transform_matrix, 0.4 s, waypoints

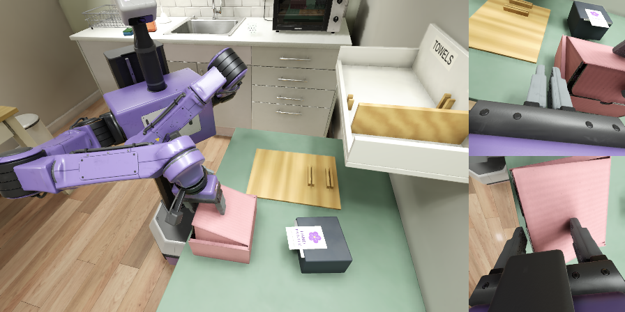R 490 -77 910, -6 18 -98, 71 70 8, 68. L 381 -14 892, 62 64 -44, 72 -69 2, 10. Base. Camera 838 -204 1418, -62 39 -68, 58 82 -6
right matrix: -0.703 0.708 -0.065 0.490 0.690 0.701 0.180 -0.077 0.173 0.082 -0.981 0.910; gripper: 0.068
left matrix: 0.297 0.722 0.624 0.381 0.332 -0.691 0.642 -0.014 0.895 0.016 -0.445 0.892; gripper: 0.010
base: 0.000 0.000 0.000

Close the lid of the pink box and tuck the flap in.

right matrix: -0.665 0.701 -0.256 0.485 0.727 0.687 -0.006 -0.082 0.172 -0.190 -0.967 0.888
left matrix: 0.297 0.721 0.626 0.381 0.334 -0.693 0.639 -0.013 0.894 0.020 -0.447 0.892
